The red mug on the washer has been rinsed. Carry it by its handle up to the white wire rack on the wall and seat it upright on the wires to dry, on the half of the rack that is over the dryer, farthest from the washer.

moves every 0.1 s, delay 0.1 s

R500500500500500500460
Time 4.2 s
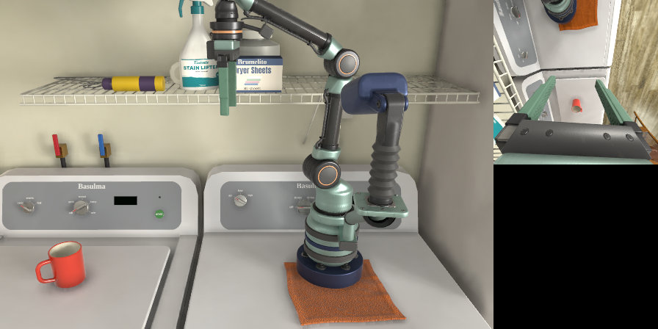C521 R488549469500600500487500401080

R497503499500500501460
R492508499499499502460
R484516497499499504474
R474525495498498507500
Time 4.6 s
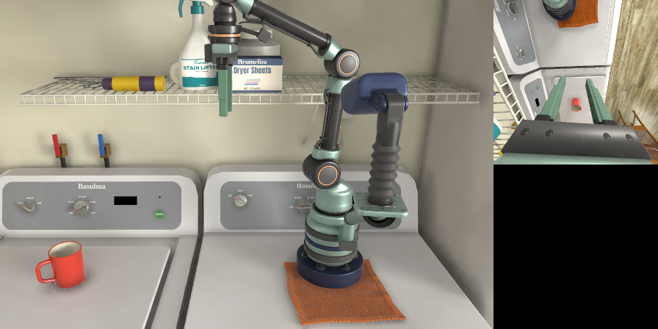C521 R485552469498600499488499401040

R467533494498497509500
R462537494498497511500
R460538494498497511500
R460539494498497511500
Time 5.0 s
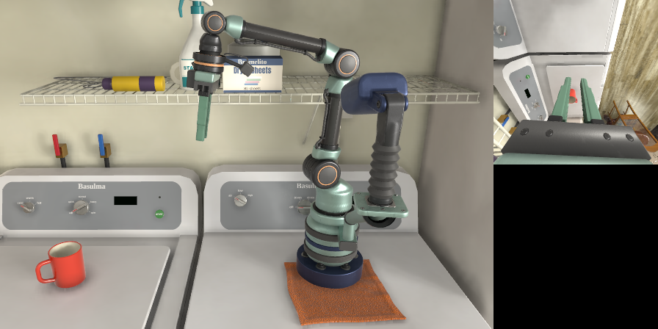C521 R468569466483598496493494400018

R460539494498497512500
R460538494498497512500
R460538494499497512500
R460538495499497512500
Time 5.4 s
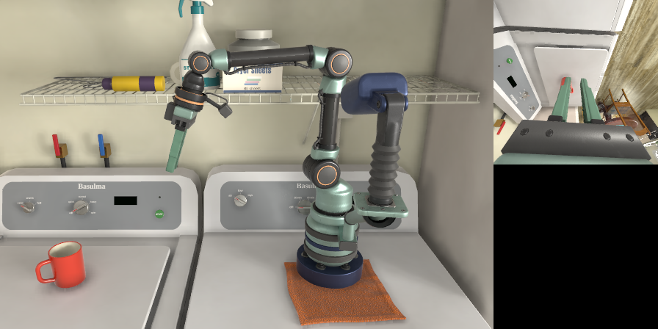C521 R453584464469595493498492400018

R460538495499497512500
R460538495499497512500
R460538495499497512500
R460538495500497512500
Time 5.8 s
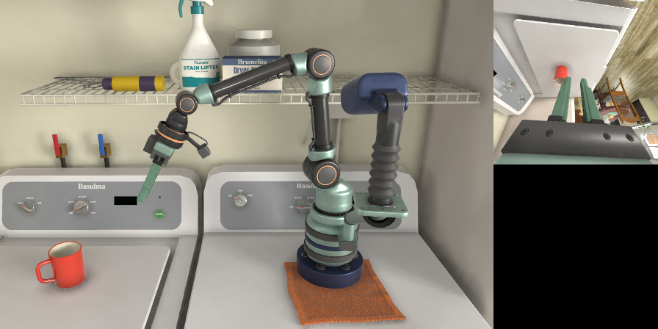C521 R435601461453588490504491401018

R460538495500497512500
R460537495500497512500
R460537495500497512500
R460537495500498512500
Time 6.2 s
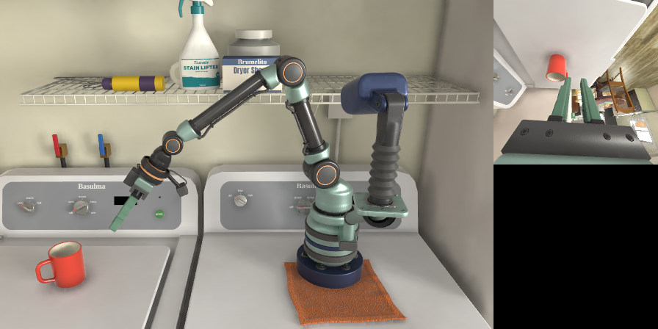C521 R415620459438577487511492401018

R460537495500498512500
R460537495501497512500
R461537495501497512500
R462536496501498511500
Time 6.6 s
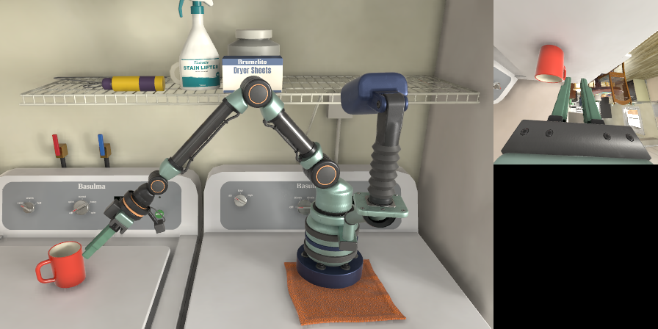C521 R400634457427567486515495401018

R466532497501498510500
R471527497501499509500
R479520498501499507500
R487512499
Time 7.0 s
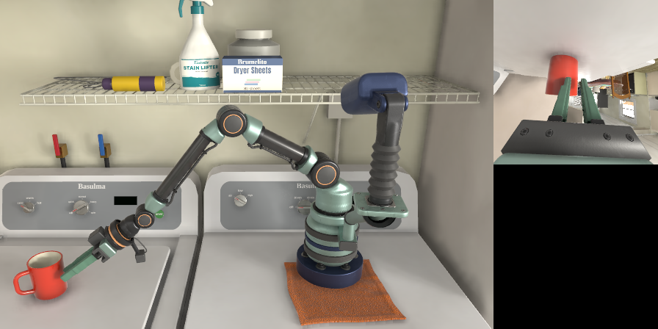C521 R386648455419556484518499402018

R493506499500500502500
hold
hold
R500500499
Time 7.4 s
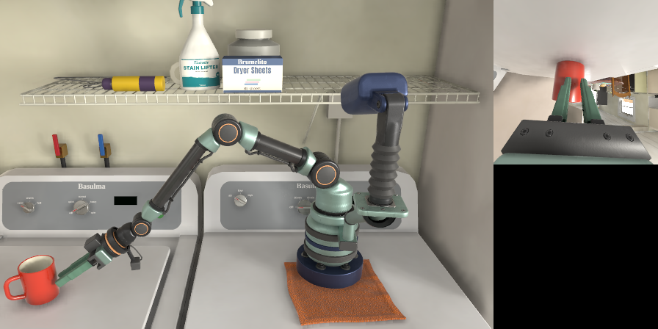C521 R384650455417554484518500402018

R501501496500499500500
R502502491500498500500
R502505483500497500500
R499506476500496500500
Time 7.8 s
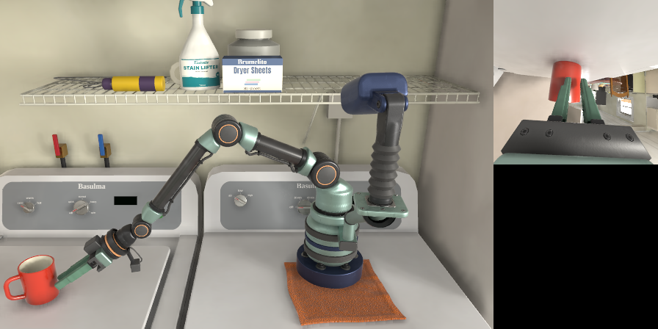C521 R384651452418554483520500402018

R492507474500496500500
R484507476500497500500
R478506480500498500500
R475505485500499500500
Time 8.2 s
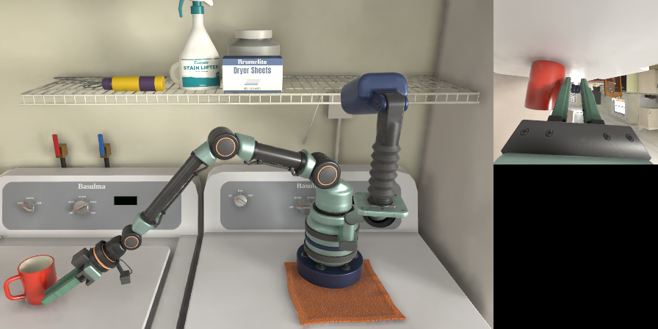C521 R379654442419554479525500403018

R473503490
R474502494
R481501498
R489500500
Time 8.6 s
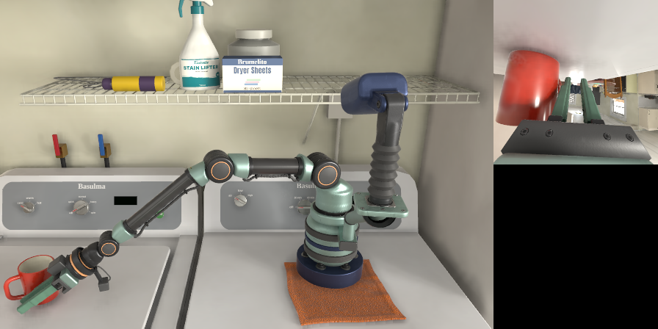C521 R368655438419554478526500403018

R496500504500501500500
R502499508
R506499512500502500500
R508500516
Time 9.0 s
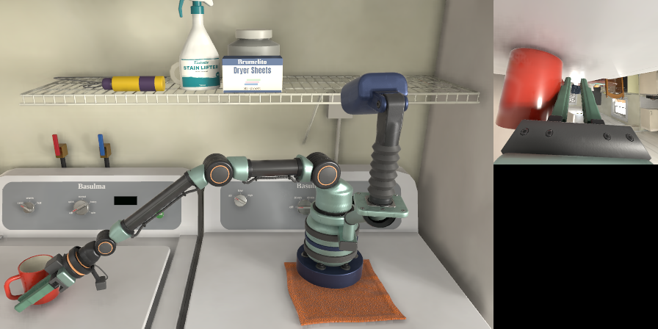C521 R367655440419554479525500403018

R510500518500502500500
R510500518500502500500
R510500518500503500500
R510500518
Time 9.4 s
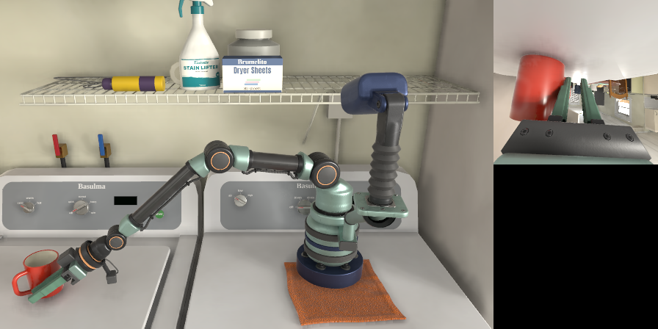C521 R372655448418554482521500402018

R510500517500502500500
R510500517500502500500
R508500514500502500500
R505500509
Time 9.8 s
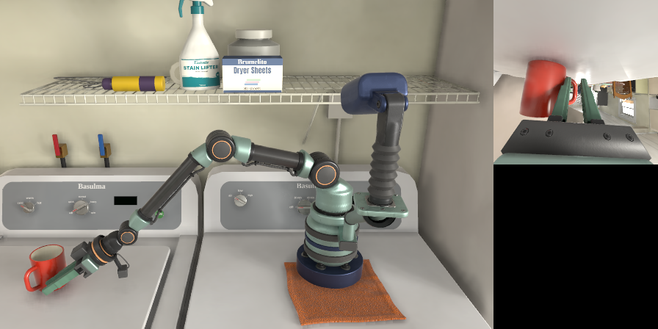C521 R376655456417554485518500402018

R503500504500501500500
R501500502
hold
hold
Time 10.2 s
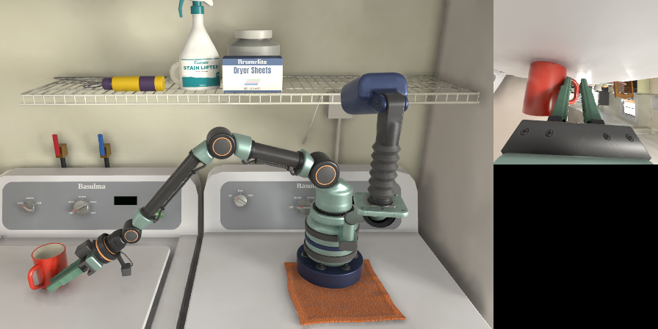C521 R377655457417554486517500401018

R497498499500500501500
R493494497499500503500
R488490494499500506500
R483487493499499508500
R481490493499499507500
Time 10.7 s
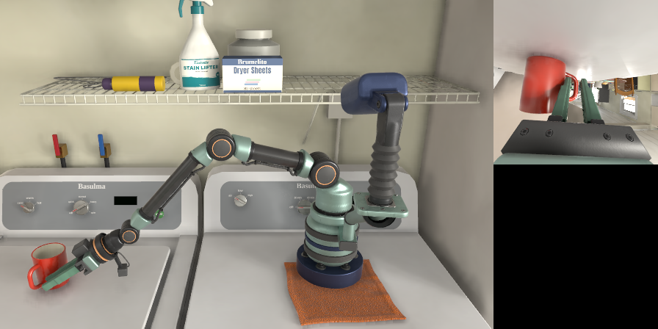C521 R373652455414548485517500402018

R480495493499500506500
R483500495
R487503497
R492503498
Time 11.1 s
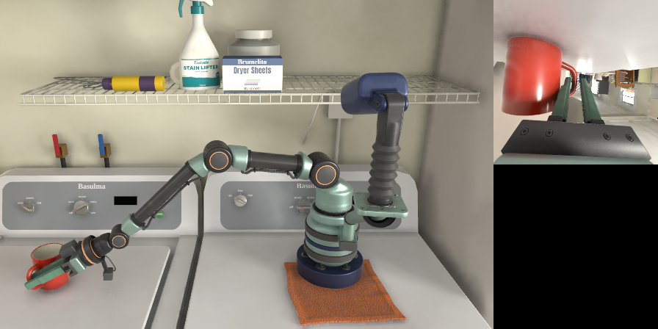C521 R366650453411542484518500402018

R496503499
R498501499
R499500500500500500500
hold
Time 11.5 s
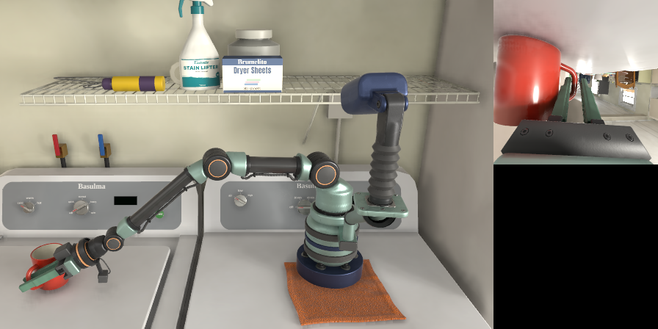C521 R363651452411542484518500402018

R500500500
R500500500500500500482
hold
hold
hold
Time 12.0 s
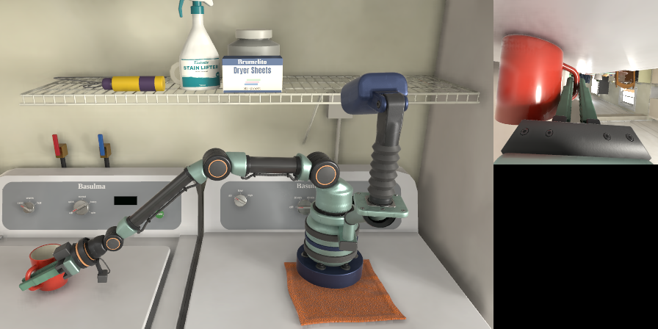C521 R363651452411542484518500402011

hold
hold
hold
R501498498
R501493498
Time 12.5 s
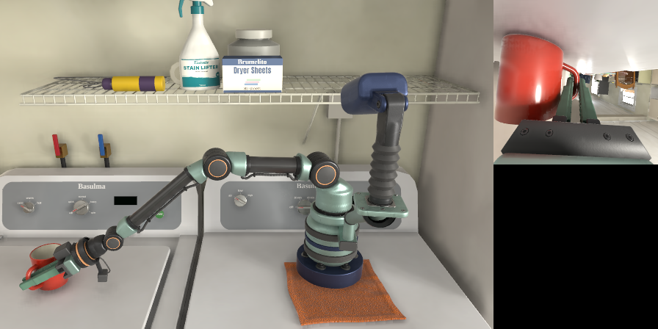C521 R363651453411542484518501402010

R502485499
R503478501
R506474503
R507475503
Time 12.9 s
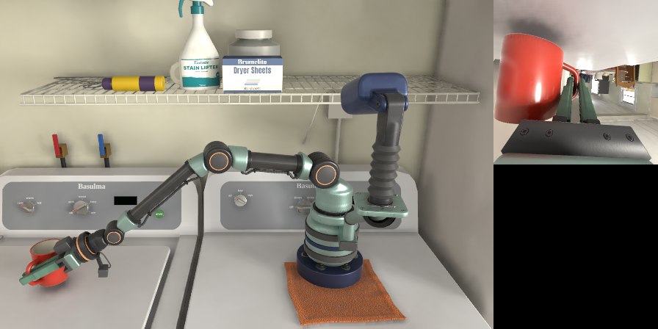C521 R365644453411542484518499402010

R505481503
R503488502
R502494501
hold
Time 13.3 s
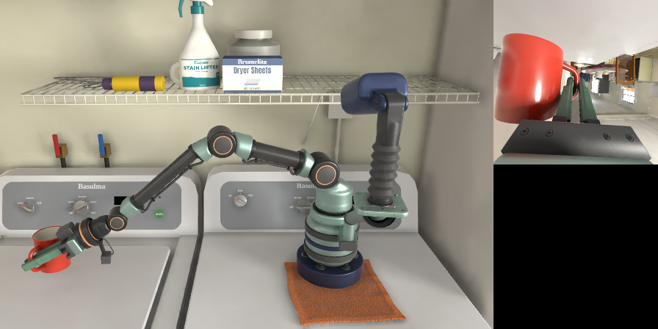C521 R367638453411542484518500402010

hold
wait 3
R499499502501500500500
hold
R500500502
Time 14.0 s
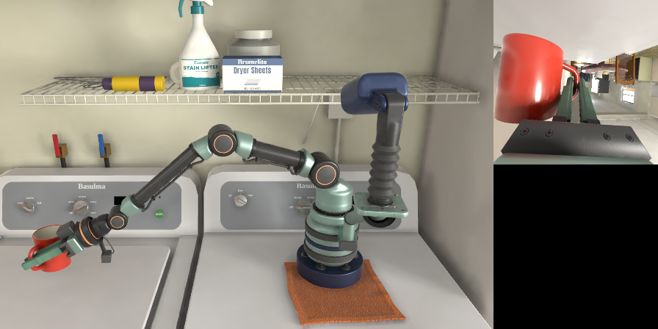C521 R367637453411542484518500402010

hold
hold
R503494502
R507486503
R513475504501500500500
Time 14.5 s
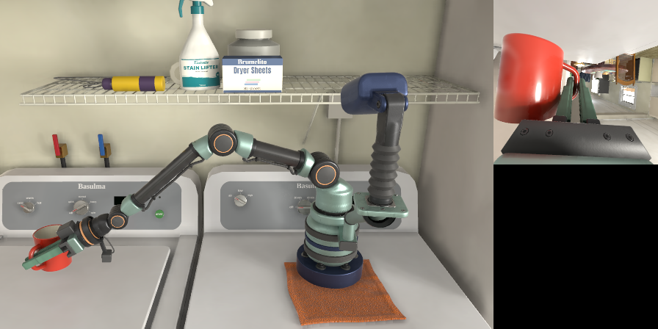C521 R368636454411542484518500402010

R518466505
R522458506
R525454507502500500500
R526453507
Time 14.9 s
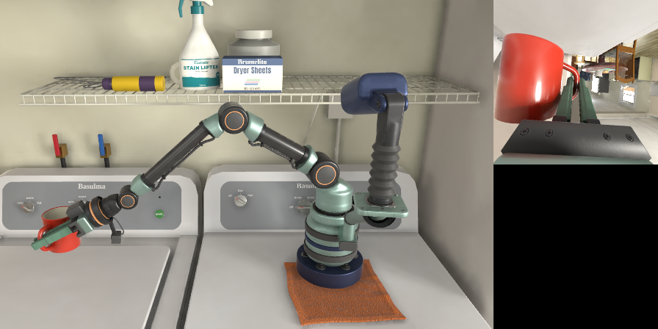C521 R377620456411542484518501402010

R526454507
R526453507
R526453507501500500500
R527454507
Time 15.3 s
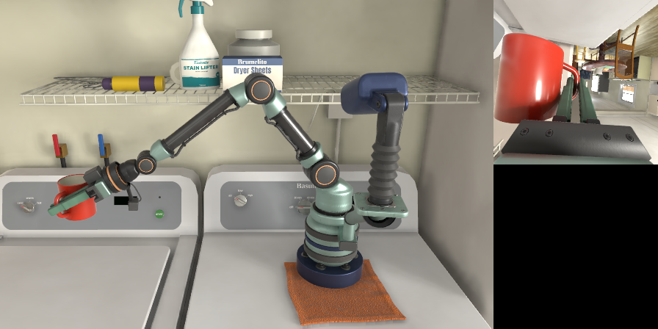C521 R387602459411542485518502402010

R527454507
R527454507
R527454508501501499500
R528454508
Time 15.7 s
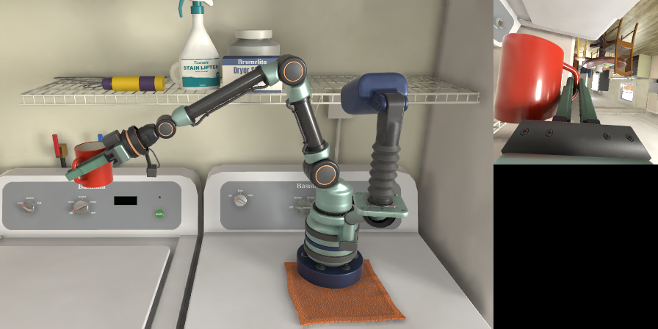C521 R401580462411543485517502402010

R528455508
R528455508
R528454508501501501500
R529454509
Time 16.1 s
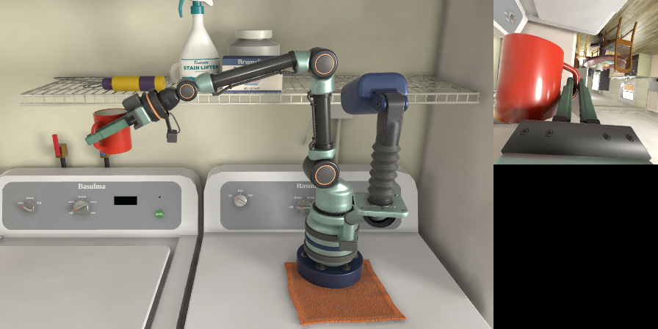C521 R412563465411543486517502401010

R529455509501500502500
R530454509502500503500
R531455510502500503500
R532457510502500503500
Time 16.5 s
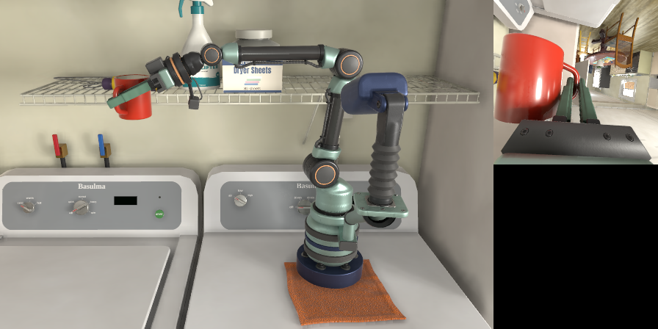C521 R427541469409540487516504401010

R533458510502500504500
R536461511503500505500
R539463512504500506500
R542468512504500506500
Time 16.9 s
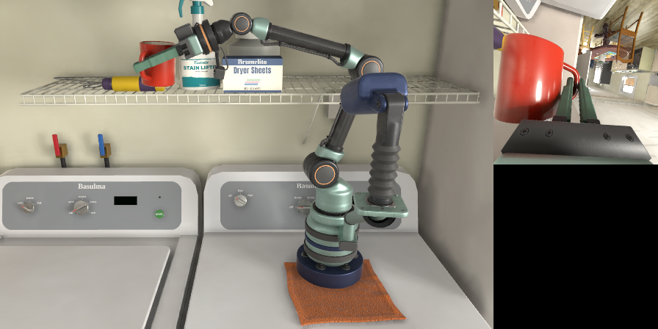C521 R440525473407535488515508401010

R545472512505500507500
R547477513505501508500
R548481514505502508500
R549485515505502507500
